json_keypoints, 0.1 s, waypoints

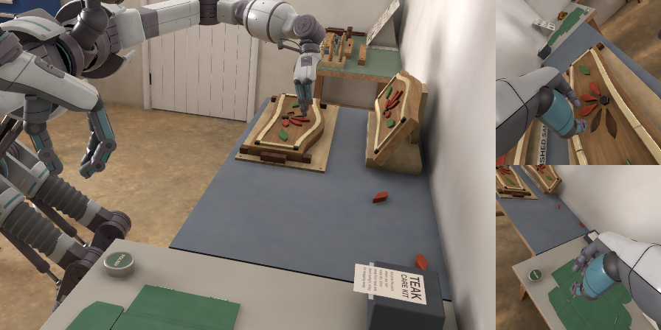R 401 -640 273, -1 0 -100, 94 35 0, 23, tips 21 36 154, 34 79 155, 9 80 155. L 741 269 76, 16 -4 -99, 3 100 -4, 17, tips 21 -32 153, 23 -84 155, 9 -54 93. Camera 721 -1272 609, -9 89 -44, 99 12 6
{"right": {"points": [401.5, -640.0, 393.3, 380.8, -647.0, 273.4, 421.0, -632.0, 273.3], "thumb": [21.4, 36.3, 153.6], "index": [33.8, 79.5, 155.2], "middle": [8.8, 79.7, 154.8]}, "left": {"points": [721.4, 274.3, 194.0, 741.1, 287.8, 75.0, 740.1, 251.1, 76.3], "thumb": [21.4, -32.1, 152.7], "index": [22.6, -84.4, 154.6], "middle": [8.7, -54.2, 93.1]}}

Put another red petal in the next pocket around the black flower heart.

{"right": {"points": [400.9, -641.4, 392.8, 380.0, -648.3, 272.8, 420.5, -633.2, 272.7], "thumb": [21.3, 36.3, 153.6], "index": [33.8, 79.9, 155.2], "middle": [9.7, 80.0, 154.8]}, "left": {"points": [759.0, 195.6, 199.3, 773.9, 212.6, 80.0, 777.9, 175.6, 81.0], "thumb": [21.5, -31.8, 152.6], "index": [22.6, -83.6, 154.7], "middle": [8.7, -54.1, 93.2]}}
